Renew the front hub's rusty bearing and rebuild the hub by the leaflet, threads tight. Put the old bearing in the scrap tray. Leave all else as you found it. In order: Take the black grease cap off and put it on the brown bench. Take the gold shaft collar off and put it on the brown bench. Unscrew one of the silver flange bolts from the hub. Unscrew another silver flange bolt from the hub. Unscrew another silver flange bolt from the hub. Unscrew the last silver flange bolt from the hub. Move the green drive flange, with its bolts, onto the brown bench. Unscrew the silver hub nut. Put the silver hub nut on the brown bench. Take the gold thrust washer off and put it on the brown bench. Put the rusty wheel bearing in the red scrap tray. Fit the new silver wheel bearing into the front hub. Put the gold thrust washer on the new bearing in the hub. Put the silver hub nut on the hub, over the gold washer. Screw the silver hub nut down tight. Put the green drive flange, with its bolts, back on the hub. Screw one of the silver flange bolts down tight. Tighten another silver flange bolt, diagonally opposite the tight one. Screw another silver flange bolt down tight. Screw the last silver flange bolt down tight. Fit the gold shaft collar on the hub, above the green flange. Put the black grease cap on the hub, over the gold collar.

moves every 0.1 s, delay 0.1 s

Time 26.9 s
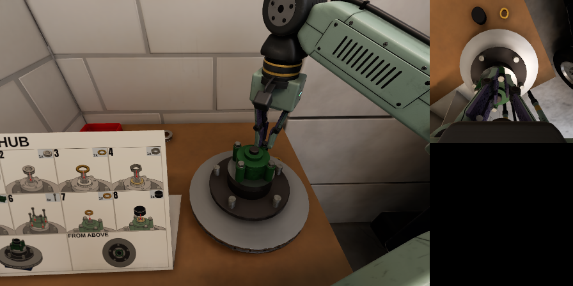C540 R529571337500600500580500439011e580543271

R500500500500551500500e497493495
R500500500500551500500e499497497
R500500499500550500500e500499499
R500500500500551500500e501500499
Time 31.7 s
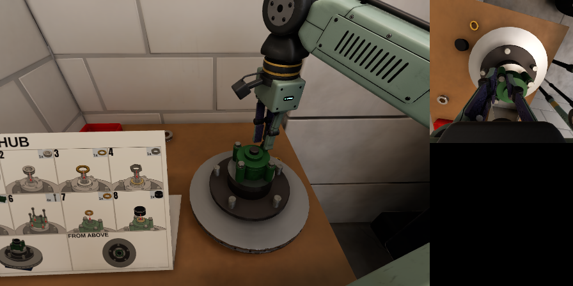C540 R529571338500600500514500401019e579539268

R500500500500549500488e501502501
R501500500500538500500
R500500500500518500500
R500500500500487500500
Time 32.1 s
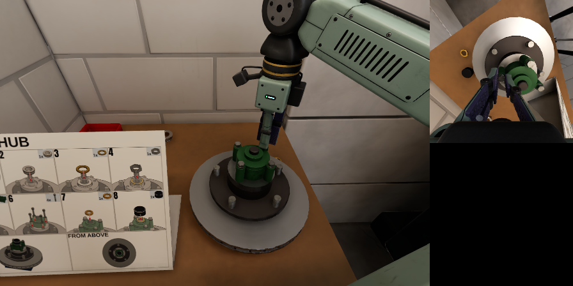C540 R529571337500600500449500414012e578538267

R500500501500460500500
R500500501500446500500e505517512
R500500501501443500500e503510507
R500500501501442500500e502505503
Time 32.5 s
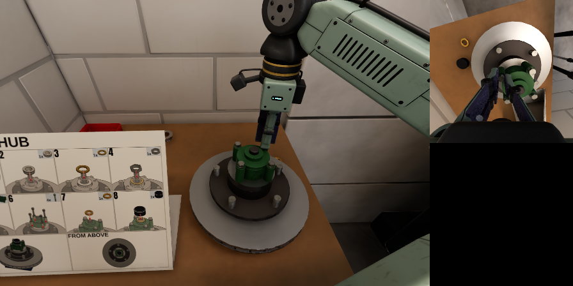C540 R529570337500600500488500401011e580543271

R500500501500442500500e500500500
R500500501500443500500e499497498
R500500501500447500500e500501501
R500500501500466500500
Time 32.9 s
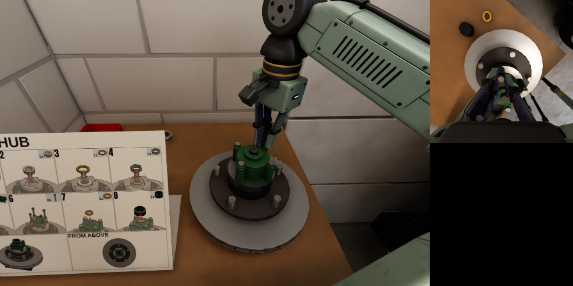C540 R529571337500600500565500424011e580544271

R500500501500487500500
R500500501500498500500
hold
R500500501500504500510
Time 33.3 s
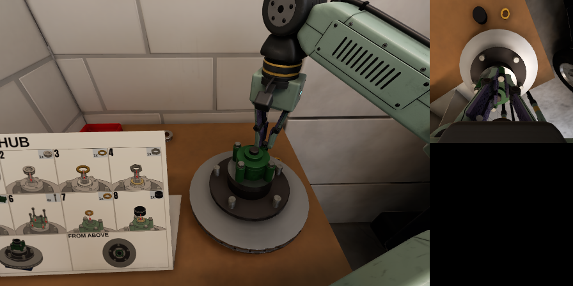C540 R529571337500600500585500448011e580545272

R500500500500522500508
R500500500500542500500e494478484
R500499500500552500500e494480486
R500499500501553500500e497491493
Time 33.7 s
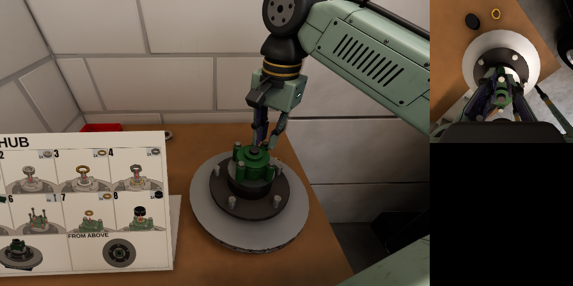C540 R529571337500600500566500425019e579541269

R500500500501552500500e500499498
R500501500500552500500e502503501
R500500500500552501500e500499499
R500500500500550501487e499498498
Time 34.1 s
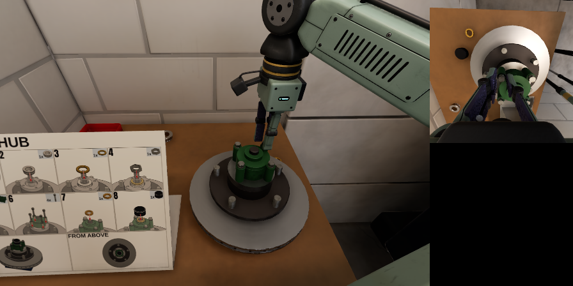C540 R529571338500600500495500400019e579539268

R500500500500538500500e499498498
R500500500500519500500e502505503
R501500501500488500500
R501500501500460500500e505517512
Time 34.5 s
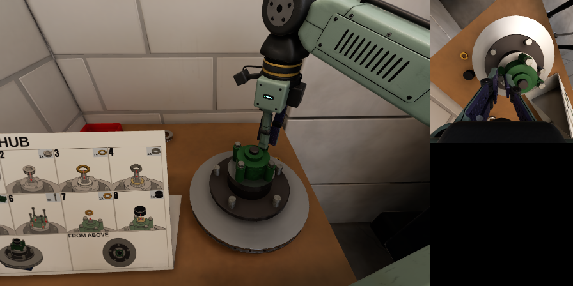C540 R529571337500600500445500416012e579539268

R501500501501445500500e503512509
R500500501501443500500e501506505
R500500501501442500500e500502502
R500500501500442500500e499498500
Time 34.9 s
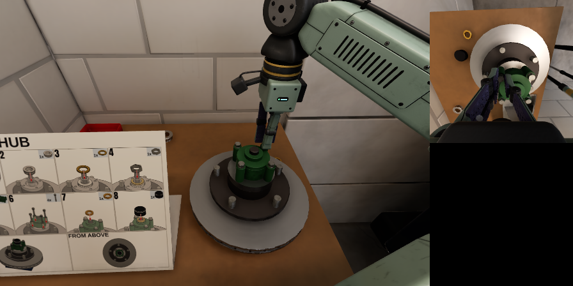C540 R529571337500600500508500400011e580544271

R500500501500442500500e500501502
R500500501501445500500e500502502
R500500501501464500500
hold
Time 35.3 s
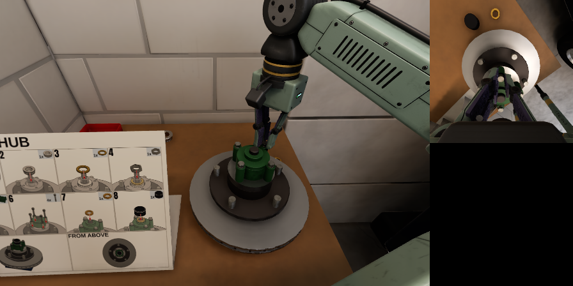C540 R529570337500600500578500438011e580544272

R499500501500498500500
hold
R499500501500503500510
R500500501500521500507e497488491
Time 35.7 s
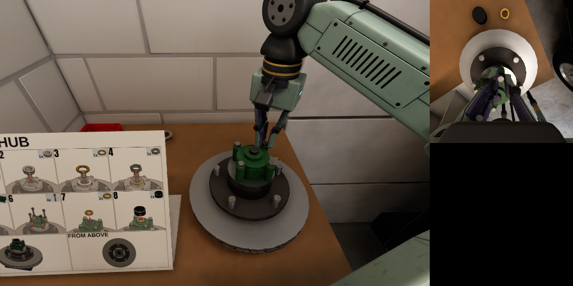C540 R529570337500600500585500447011e580545272

R500500500500541500500
R500499499501552500500e496485489
R500500500501554500500e498492493
R500500501500552501500e499497497
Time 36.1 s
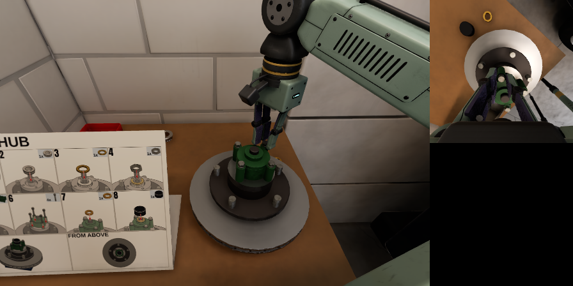C540 R529570338501600500550500413019e579539268

R500500500500552501500e501501500
R500500499500552500500e501501500
R500500500500550500488e500499499
R500500500500538500500
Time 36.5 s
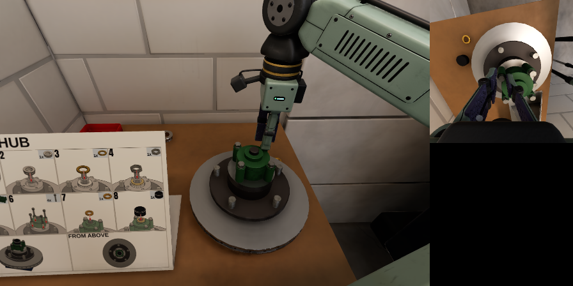C540 R529571338500600500476500403019e579539268

R500500500500519500500e501503502
R500500500500487500500
R501500500500460500500e506519513
R501500500500446500500e503511508
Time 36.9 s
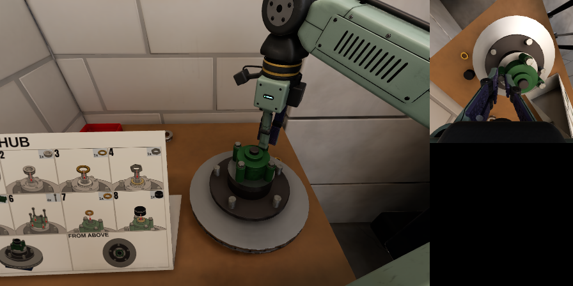C540 R529570338500600500452500412013e579540269

R500500500500442500500e502509506
R500500500500442500500e501505503
R500500501500443500500e500500501
R500500501500443500500e500499500
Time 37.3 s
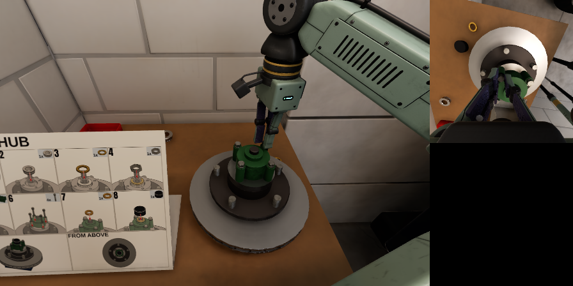C540 R529570337500600500530500405011e580544272

R500500501500447500500e500499499
R500500501500466500500
hold
hold
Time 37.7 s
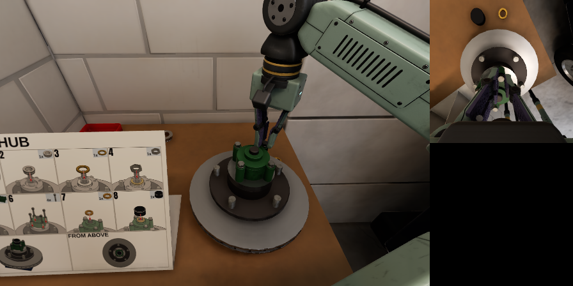C540 R529570338500600500584500446011e580544272

hold
R500500500501521500510e497487490
R500500500501543500508
R500500500500554500500e495483489
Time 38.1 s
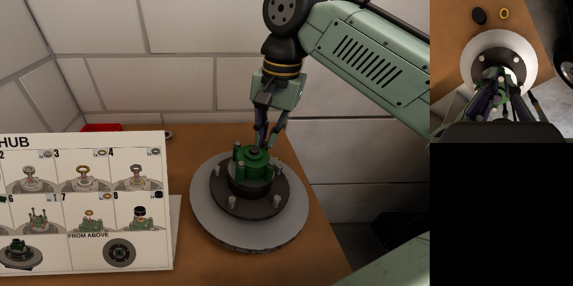C540 R529570337500600500580500439013e580543271

R500500500500555500500e498495497
R500500501500553500500e500500500
R500500500500553500500e500501500
R500500500500552500500e499497498
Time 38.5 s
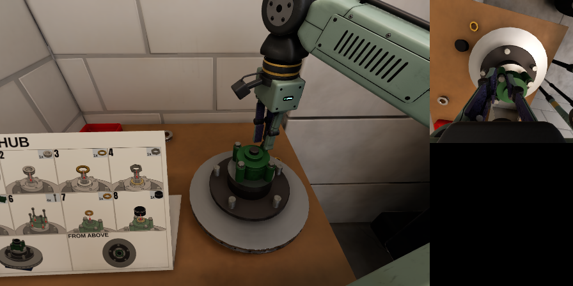C540 R529570338500600500513500401019e578539268

R500500500500550500487e499497497
R500500500500538500500e501501500
R500500500500518500500
R500500500500486500500
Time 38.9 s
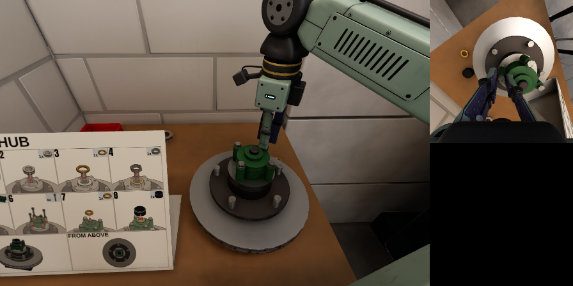C540 R529570338500600500448500415016e578538268

R501500501501459500500e505517511
R501500501500446501500e505517511
R500500501500442500500e502509507
R500500501500442500500e500501501
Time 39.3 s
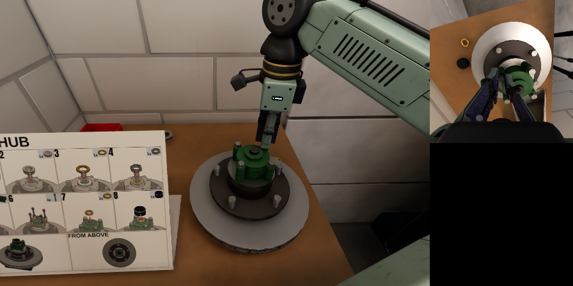C540 R529570337500600500488500401012e580544271

R500500501501443500500e499497498
R500499501501444500500e501503502
R500500501500448500500e500501501
R500500501500466500500e499497499
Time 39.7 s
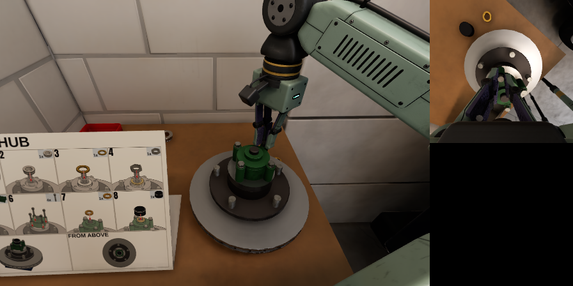C540 R529570337500600500565500424012e580544272

hold
hold
hold
R499500501500521500510
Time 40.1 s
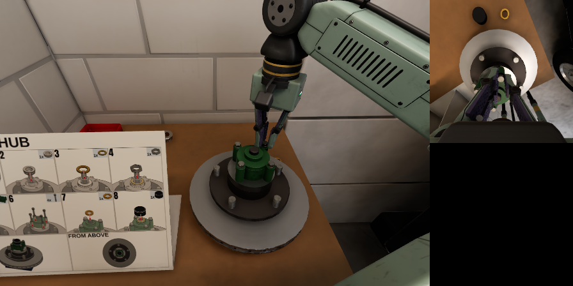C540 R529570337500600500585500447012e580544271

R499500501500543500507
R500500500500552500500e496486490
R501499499501553500500e499496495
R500500500501553500500e500499498
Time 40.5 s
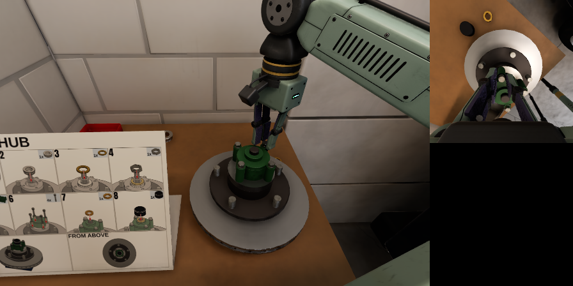C540 R529570338500600500551499414019e579539268

R500500500500554500500e500500499
R500500500500553501500e500500500
R500500500500551501488e501502501
R500500500500538500500
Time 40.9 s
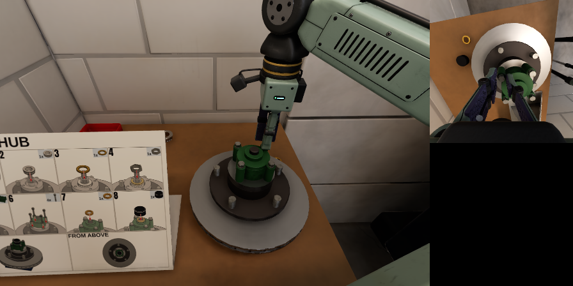C540 R529570338500600500477500403019e578538268

R500500500500518500500e499499499
R500500500500487500500
R500500501500460500500e506518513
R500500501500446500500e504513510
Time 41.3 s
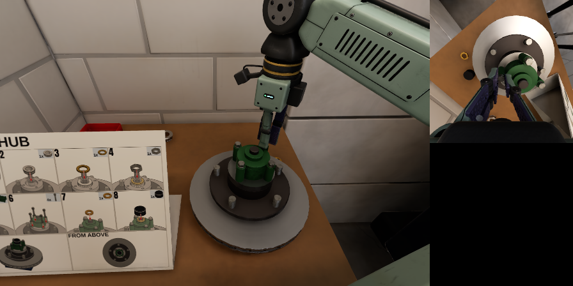C540 R529570337500600500452500412012e579540268

R500500501501443500500e503511507
R500500501500442500500e502508505
R500500501500442500500e500501501
R500500501501443500500e500498498
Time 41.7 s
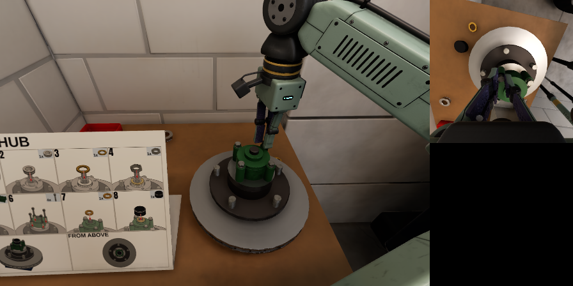C540 R529570337500600500530500405012e580545272

R500500501501447500500e501501500
R500500501500466500500
R500500500500488500500
hold
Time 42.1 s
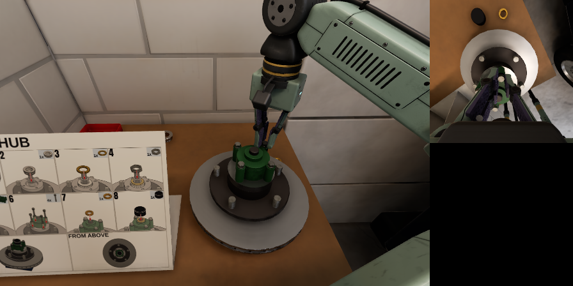C540 R529570338500600500584500446012e580545273

hold
R500500500500522500510
R500500500500543500507e494477483
R500500501500552500500e494481486
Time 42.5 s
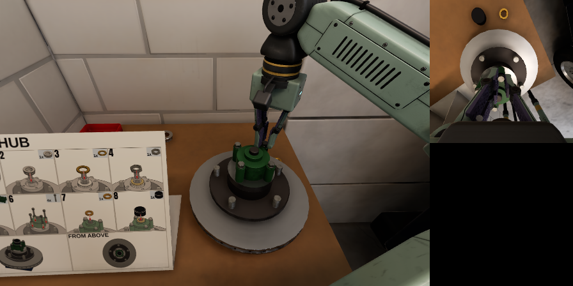C540 R529570337500600500578500438012e580544272

R500499500501554500500e497491493
R500500500501552500500e500499498
R500500500500552500500e500499499
R500500500500554501500e499498499
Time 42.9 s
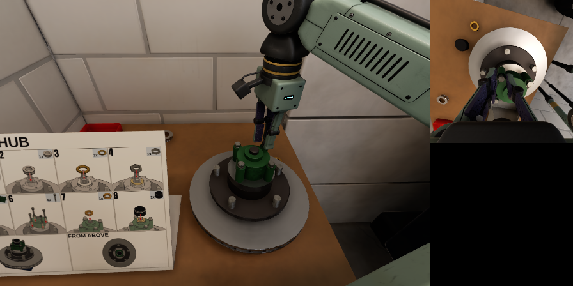C540 R529570337500600500515500401019e578539268

R500500500500551500488e500499499
R500500500500537500500
R500500500500519500500
R500500500500487500500
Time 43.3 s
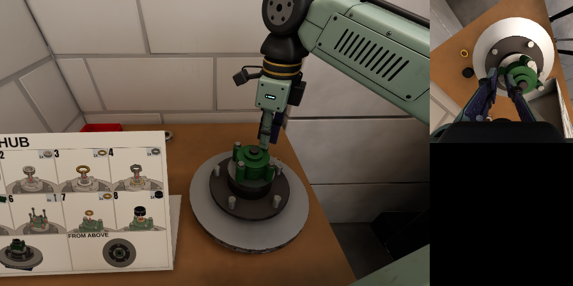C540 R529570338500600500449500414015e578538267

R501499501500460500500
R501499501500446500500e506518512
R501499501501443500500e503511507
R500499501501442500500e501505503
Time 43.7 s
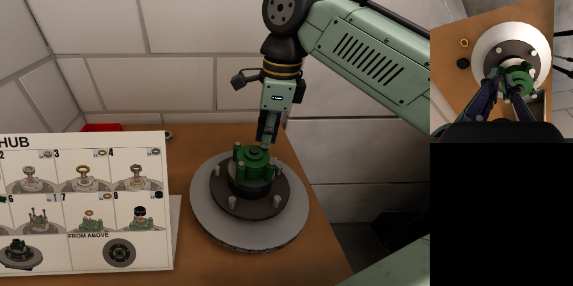C540 R529570337500600499488499401012e580543271

R500499501500443500500e500500500
R500499501500442500500e499497499
R500499501500446500500e500501501
R500500501500466500500
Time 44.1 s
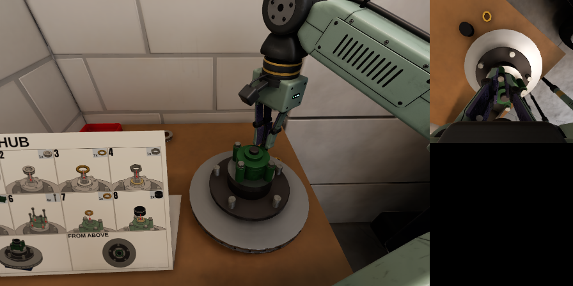C540 R529570337500600500565500424012e580544271

R500500501500486500500
hold
hold
R500500501500522500510
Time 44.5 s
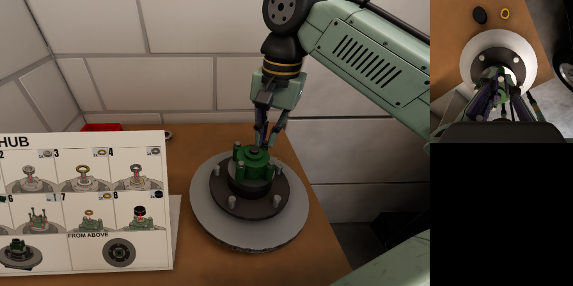C540 R529570337500600500585500448012e580545272

R500500501500543500507e494477484
R500500501501554500500e496483487
R500499500501554500500e497490492
R500500500500553500500e499497497
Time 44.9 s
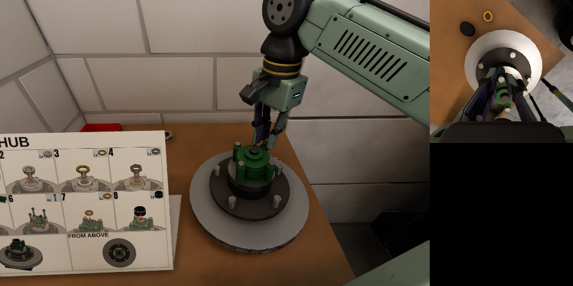C540 R529570338500600500550500413019e579539269

R500500500500552500500e500501501
R500500500500554500500e501501500
R500500500500550500488e500498498
R500500500500537500500e499497497
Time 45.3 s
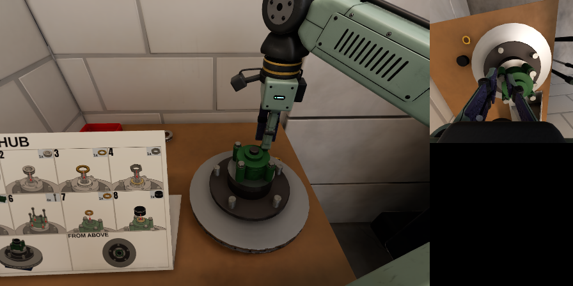C540 R529570338500600500475500403019e578539268

R500500500500519500500e502504502
R500500500500488500500e504512508
R500500501500459500500e506518512
R500500501500445500500e504514509
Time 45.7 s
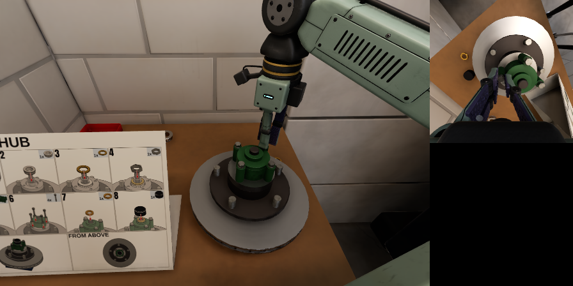C540 R529570337500600500451500413012e579540269

R500500501501442500500e502507504
R500500501500441501500e501503502
R500500501500443500500e501503502
R500500501500444500500e501503502
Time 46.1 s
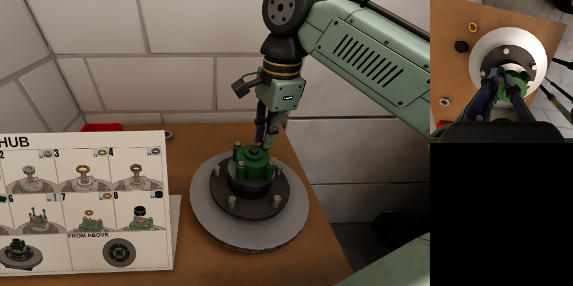C540 R529570337500600500530500405012e580544272

R500500501500446500500e500500500
R500500501500466500500
R500500501500486500500
hold
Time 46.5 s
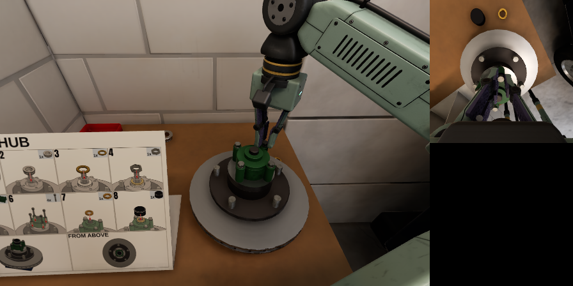C540 R529570337500600500584500445012e580545272

hold
R499500500501522500510e497487490
R499500500501543500507
R500500500500553500500e495484489
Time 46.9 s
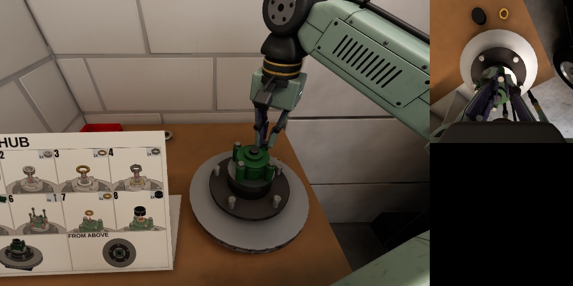C540 R529570337500600500579500439012e580543271

R501500500500553500500e499497498
R500500501500553501500e499498498
R500500500500552501500e499498499
R500499500500553500500e499498498
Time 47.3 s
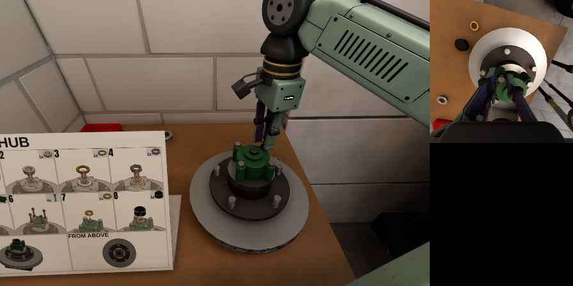C540 R529570338500600500514500401019e578539268

R500500500500550500488e500499500
R500500500500537500500e501502501
R500500500500518500500
R500500500500487500500
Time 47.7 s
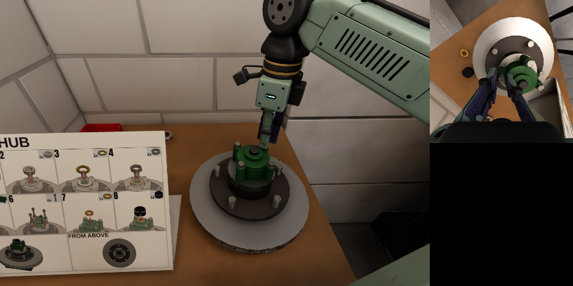C540 R529570338500600500448500414015e578539268

R500500501500460500500e505517512
R500500501500445500500e505517512
R500500501501443500500e503509506
R500500501501443500500e501501500
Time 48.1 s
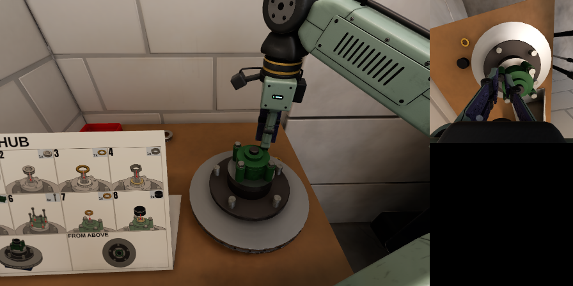C540 R529570337500600500489500401012e580544272

R500500501500442500500e499497498
R500500501500443500500e499499500
R500500500500446500500e500500499
R500500500501466500500
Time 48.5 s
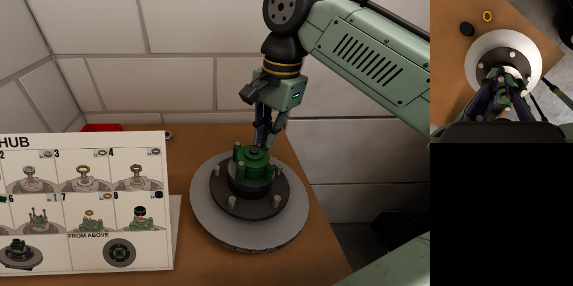C540 R529570338500600500566500424012e580544272

hold
R500500500500498500500
hold
R500500500500503500510
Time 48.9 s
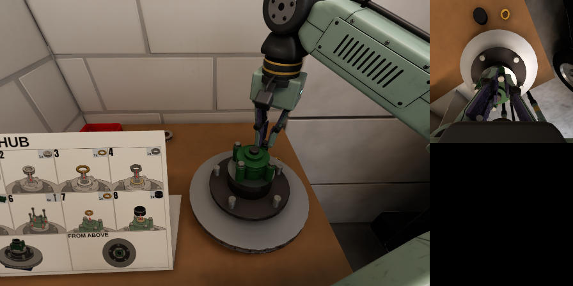C540 R529570337500600500585500447012e580544272

R500500500500521500507e497487491
R500500500500541500500
R500500500500551500500e495485489
R500500500500553500500e499497497
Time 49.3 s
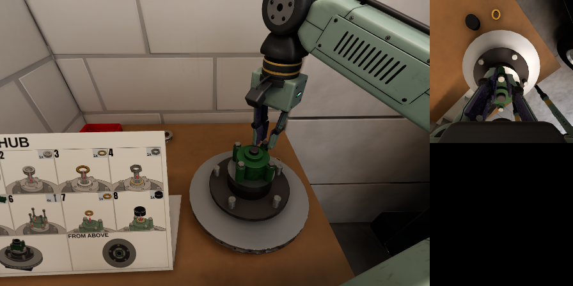C540 R529570338500600500566500425019e579540269

R500500501500553501500e500501500
R500499500500552501500e501501500
R500500500500554500500e500498498
R500500500500551500488e499497498
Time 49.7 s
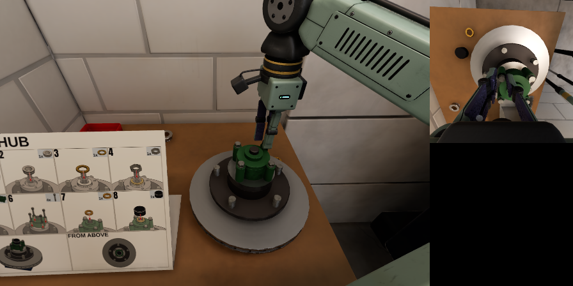C540 R529570338500600500495500400019e578539268

R500500500500538500500e500500500
R500500500500518500500
R501500501501487500500
R501500501501460500500e506519513
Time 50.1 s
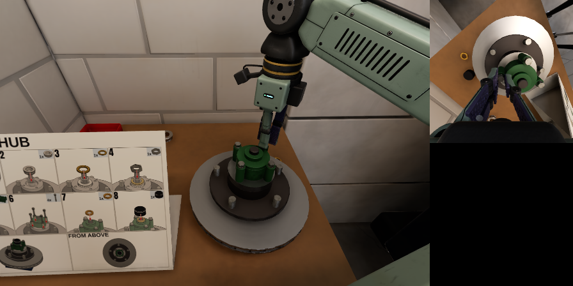C540 R529570337500600500445500417012e578538268

R501500501500445500500e505518513
R500500501500443500500e501507506
R500500501501442500500e500500500
R500500501501441500500e500502502
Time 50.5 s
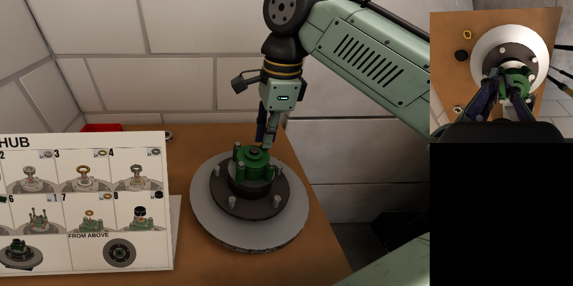C540 R529570337500600500508500400012e580544272

R500500501500441500500e501504503
R500500501500448500500e499498499
R500500501501466500500e499495496
hold
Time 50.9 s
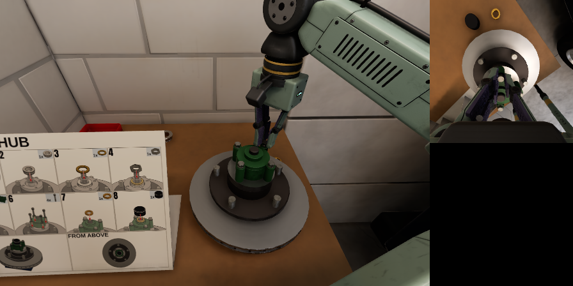C540 R529570337500600500578500438011e580544272

R499500501500497500500
hold
R499500501500504500510
R500500501501522500507
